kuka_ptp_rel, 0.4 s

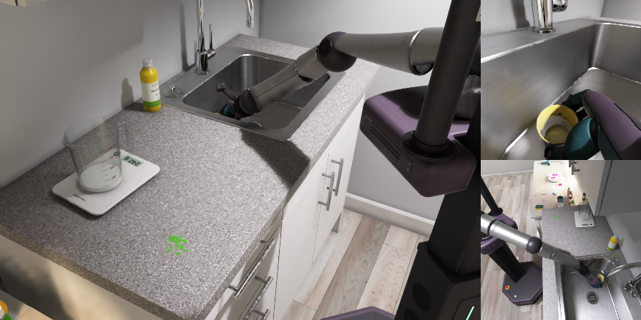R joints -20 108 26 26 64 -18 -34, 745 335 791, 24 51 -83, 91 -42 0, 54, tips 16 11 125, 21 80 125, 4 80 125, -12 74 122, -28 76 109. Torso joints 881. Camera -606 659 1642, 78 -23 -59, -28 -96 1

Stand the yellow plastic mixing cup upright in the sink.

PTP_REL {A1 0.06, A2 -0.17, A3 -0.12, A4 0.34, A5 -0.48, A6 -0.06, A7 0.62}
GRIP(61.8)
SET_thumb({thumb_x 0.8, thumb_y -20.4, thumb_z 1.6})
SET_index({index_x 0.7, index_y 14.0, index_z 0.8})
SET_middle({middle_x -0.3, middle_y 9.3, middle_z 0.9})
SET_ring({ring_x 0.0, ring_y 4.7, ring_z 0.0})
SET_little({little_x -0.1, little_y 5.2, little_z 0.0})
